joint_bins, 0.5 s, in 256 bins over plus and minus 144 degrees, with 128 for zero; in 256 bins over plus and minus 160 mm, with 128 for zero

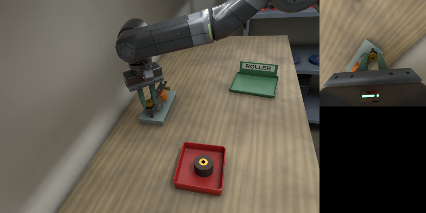R joints -13 62 37 0 81 59, 765 95 89, 0 -1 -100, 72 70 0, 25. Torso joints 415. Base. Camera 460 625 526, 36 -71 -61, -93 -35 -14

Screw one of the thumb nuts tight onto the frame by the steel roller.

128 128 128 128 128 179 0 128 128 128 128
